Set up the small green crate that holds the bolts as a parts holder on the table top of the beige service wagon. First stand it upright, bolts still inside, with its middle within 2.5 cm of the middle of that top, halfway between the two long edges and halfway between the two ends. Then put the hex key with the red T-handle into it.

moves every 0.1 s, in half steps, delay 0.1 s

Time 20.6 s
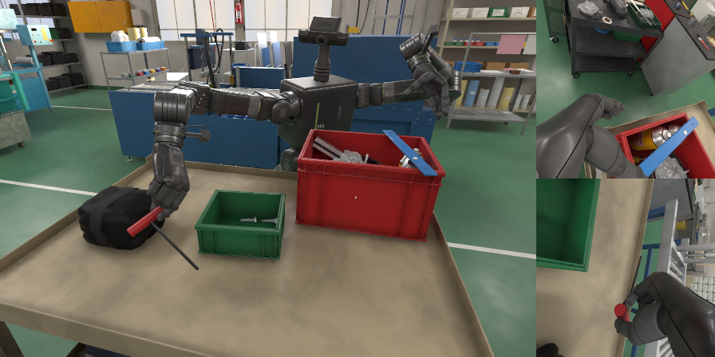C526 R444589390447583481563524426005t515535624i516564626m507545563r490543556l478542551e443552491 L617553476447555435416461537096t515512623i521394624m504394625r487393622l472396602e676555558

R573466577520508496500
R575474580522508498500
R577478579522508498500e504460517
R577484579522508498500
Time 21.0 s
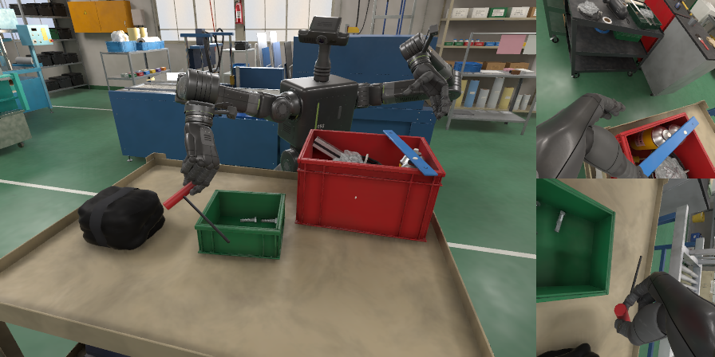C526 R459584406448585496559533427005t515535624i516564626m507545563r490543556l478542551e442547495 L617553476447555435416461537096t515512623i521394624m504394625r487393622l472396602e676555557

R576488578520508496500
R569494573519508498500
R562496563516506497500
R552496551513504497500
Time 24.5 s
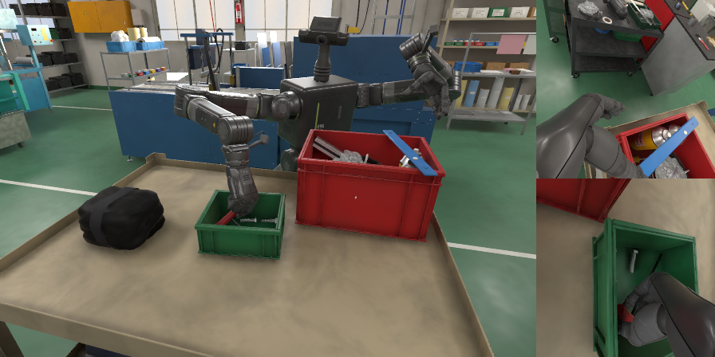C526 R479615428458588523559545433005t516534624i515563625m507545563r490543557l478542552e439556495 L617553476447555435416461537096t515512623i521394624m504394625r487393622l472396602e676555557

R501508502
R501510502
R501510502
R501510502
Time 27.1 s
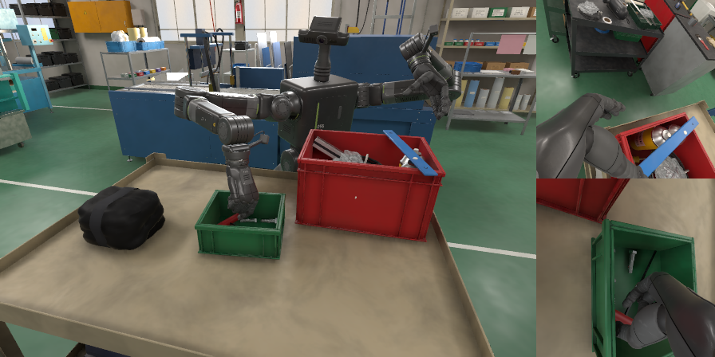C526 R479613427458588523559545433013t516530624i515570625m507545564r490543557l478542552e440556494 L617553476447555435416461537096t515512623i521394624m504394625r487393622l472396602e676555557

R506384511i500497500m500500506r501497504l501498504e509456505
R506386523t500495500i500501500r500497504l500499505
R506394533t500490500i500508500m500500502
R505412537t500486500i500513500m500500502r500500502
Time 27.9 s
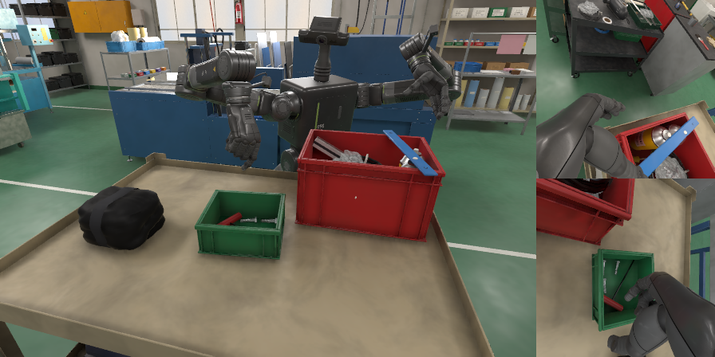C526 R481578435458588522559545433040t515509624i515585626m507544573r490539565l479539560e441543499 L617553476447555435416461537096t515512623i521394624m504394625r487393622l472396602e676555557

R501498502r500501501
hold
hold
hold
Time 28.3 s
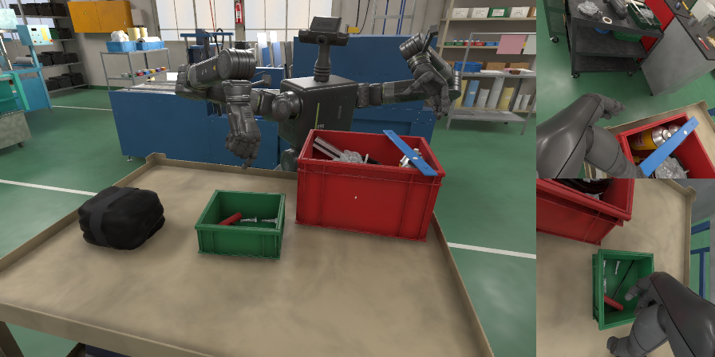C526 R481578435458588523559545433042t515508624i515585625m507543574r490540566l479539560e441542499 L617553476447555435416461537096t515512623i521394624m504394625r487393622l472396602e676555557

hold
hold
hold
hold
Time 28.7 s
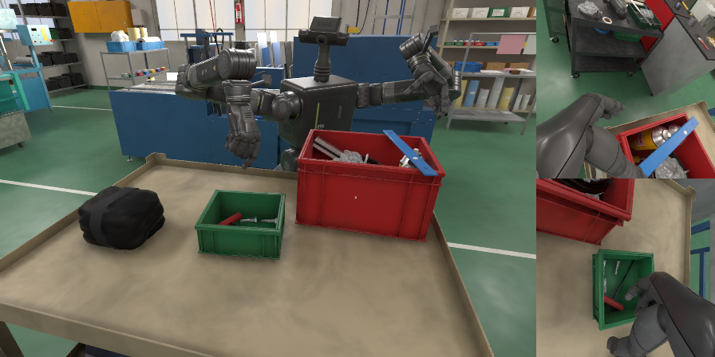C526 R481578435458588523559545433042t515508624i515585625m507543574r490540566l479539560e442542499 L617553476447555435416461537096t515512623i521394624m504394625r487393622l472396602e676555557

done
